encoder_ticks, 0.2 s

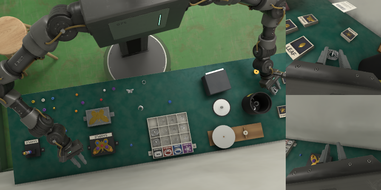R joints 41 68 -70 100 -8 -20 -102, 597 -421 145, 78 21 -59, 26 -97 0, 22. L joints 20 66 -67 76 14 -32 -82, 504 674 21, 69 43 -58, 53 -84 0, 33. Torso joints 842. Base. Camera 476 -79 1354, -10 3 -99, 26 97 0
2514,2817,1251,3189,1952,1819,888,22,2270,2797,1289,2910,2212,1685,1114,33,842,0,0,2048

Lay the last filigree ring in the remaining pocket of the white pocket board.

2514,2817,1251,3189,1951,1819,888,22,2270,2797,1289,2910,2212,1685,1114,0,842,0,0,2048
